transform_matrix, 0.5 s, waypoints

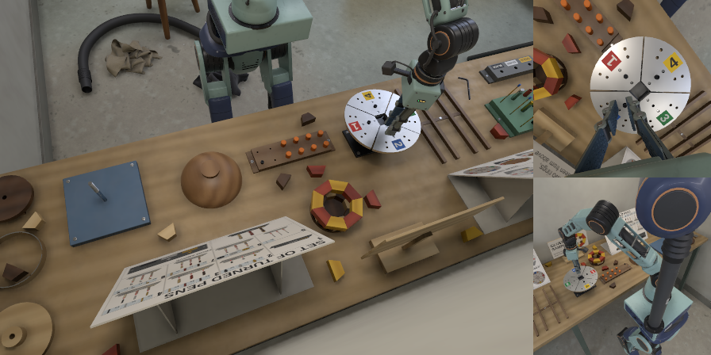R 493 235 958, 0 -1 -100, -88 48 -1, 20. Base. Camera 855 -318 1662, -40 22 -89, 34 94 8
matrix: -0.480 -0.877 0.004 0.493 -0.877 0.480 -0.006 0.235 0.003 -0.007 -1.000 0.958; gripper: 0.020
base: 0.000 0.000 0.000

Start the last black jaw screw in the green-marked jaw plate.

matrix: 0.193 -0.981 0.001 0.475 -0.981 -0.193 -0.006 0.120 0.006 0.001 -1.000 0.962
